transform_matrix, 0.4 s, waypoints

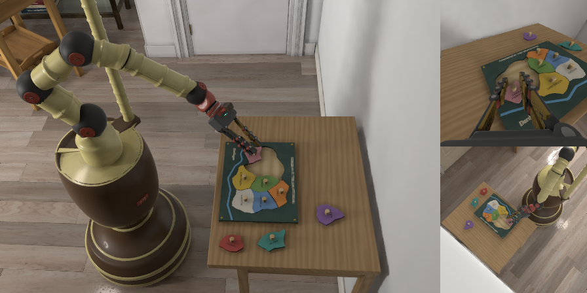R 536 324 64, 81 11 -57, 14 -99 0, 28. Camera 1145 -432 1239, -46 45 -77, 76 65 -8
matrix: 0.569 0.135 0.811 0.536 0.075 -0.991 0.112 0.324 0.819 -0.003 -0.574 0.064; gripper: 0.028

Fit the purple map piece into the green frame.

matrix: 0.573 -0.070 0.816 0.610 -0.042 -0.998 -0.056 0.317 0.818 -0.002 -0.575 0.089; gripper: 0.068
